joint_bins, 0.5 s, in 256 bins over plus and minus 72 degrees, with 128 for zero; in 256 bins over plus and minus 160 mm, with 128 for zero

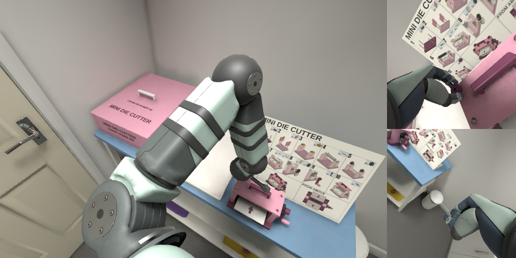R joints 148 23 -52 119 -48 -7 -61, 392 -413 243, -1 0 -100, 94 35 -1, 0, tips 18 37 68, 15 38 104, 5 37 62, -9 34 56. L joints 121 10 16 120 37 31 31, 470 243 126, 0 0 -100, -89 -46 -1, 19, tips 13 -21 105, 20 -53 106, 5 -54 105, -8 -36 47. Torso joints 839. Base. Head 54 46. Camera 101 64 754, 41 57 -72, 81 -58 0

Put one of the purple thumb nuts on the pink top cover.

128 128 128 128 128 128 128 0 128 128 128 128 128 128 128 128 128 128 128 128 133 144 113 132 84 136 58 14 128 126 127 128 130 127 128 129 127 128 128 128 128 128 128 128 128 128
